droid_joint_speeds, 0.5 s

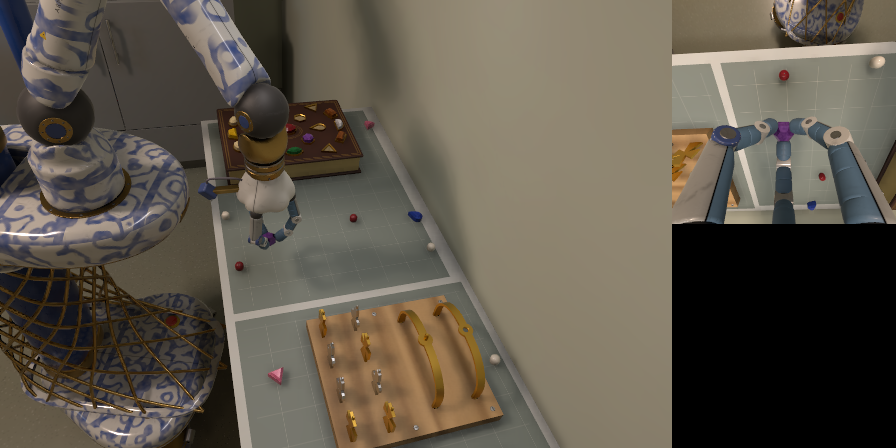R joints -25 20 -44 121 20 45 -108, 424 -87 83, 1 0 -100, 23 97 0, 17, tips 0 -17 146, 14 8 147, -16 9 146. Torso joints 520. Base. Camera 545 -653 711, -1 70 -72, 99 8 7

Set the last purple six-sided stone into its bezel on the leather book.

[-0.70, -0.10, 0.03, 0.00, -0.12, 0.05, 0.92, 0.98, 0.000, 0.000, 0.000, 0.000, 0.000, 0.000, 0.000, 0.000, 0.000, 0.001, 0.000, 0.000, 0.000]
